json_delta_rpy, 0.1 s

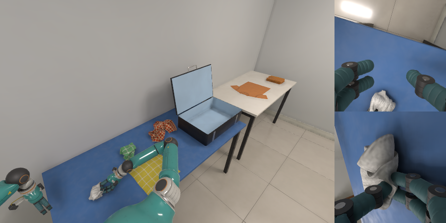R 478 -26 29, 27 72 -64, -21 -61 -77, 0, tips 0 -6 144, 12 9 147, -12 8 147. L 462 232 203, 0 0 -100, 97 24 0, 40, tips 0 29 146, 12 -28 146, -12 -28 146. Base. Camera -232 22 1011, 63 -53 -56, -65 -76 -1

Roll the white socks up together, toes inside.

{"right": {"position": {"x": -0.3, "y": -0.8, "z": 0.6}, "rotation": {"roll": -3.3, "pitch": 1.3, "yaw": -0.1}, "thumb": {"thumb_x": 0.0, "thumb_y": -3.0, "thumb_z": 3.0}, "index": {"index_x": 0.0, "index_y": 3.0, "index_z": 2.0}, "middle": {"middle_x": 0.0, "middle_y": 3.5, "middle_z": 2.5}}}
